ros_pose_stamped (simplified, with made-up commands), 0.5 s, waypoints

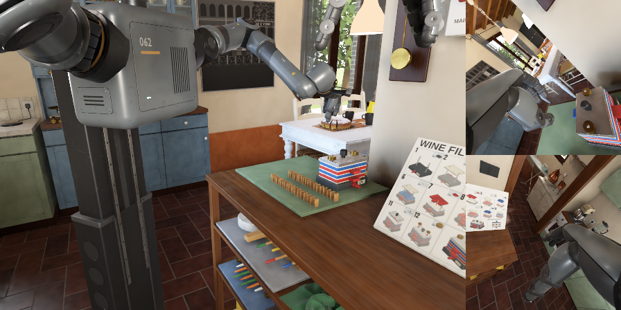R 554 -145 522, 0 0 -100, 100 0 0, 96, tips 17 -13 122, 29 106 123, 6 107 125, -18 107 121. L 421 566 298, -10 34 -93, -17 -93 -33, 33, tips 17 -22 123, 26 -71 125, 6 -71 125, -15 -71 121. Base. Camera 569 -582 499, -42 86 -30, 90 43 -3
right_pose: {position: {x: 0.5538, y: -0.1449, z: 0.5220}, orientation: {x: -0.707, y: -0.707, z: 0.000, w: 0.000}}
right_gripper: {position: 0.0960}
right_thumb: {thumb_x: 0.0169, thumb_y: -0.0127, thumb_z: 0.1219}
right_index: {index_x: 0.0291, index_y: 0.1060, index_z: 0.1235}
right_middle: {middle_x: 0.0056, middle_y: 0.1070, middle_z: 0.1246}
right_ring: {ring_x: -0.0180, ring_y: 0.1068, ring_z: 0.1211}
left_pose: {position: {x: 0.4212, y: 0.5657, z: 0.2976}, orientation: {x: -0.981, y: 0.073, z: 0.063, w: 0.171}}
left_gripper: {position: 0.0325}
left_thumb: {thumb_x: 0.0167, thumb_y: -0.0223, thumb_z: 0.1235}
left_index: {index_x: 0.0257, index_y: -0.0713, index_z: 0.1250}
left_middle: {middle_x: 0.0056, middle_y: -0.0713, middle_z: 0.1245}
left_ring: {ring_x: -0.0147, ring_y: -0.0710, ring_z: 0.1207}
base: {forward: 0.0000, left: 0.0000, turn_left: 0.000}

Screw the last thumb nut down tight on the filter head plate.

finished: true
